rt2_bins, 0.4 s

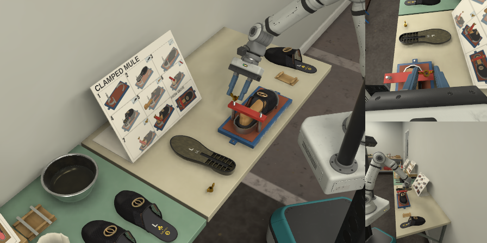R 215 448 140, -45 47 -76, 73 69 0, 36. Base. Camera -956 851 1156, 72 -13 -68, -18 -98 0

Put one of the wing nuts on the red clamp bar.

0 128 129 120 128 128 128 252 128 128 128
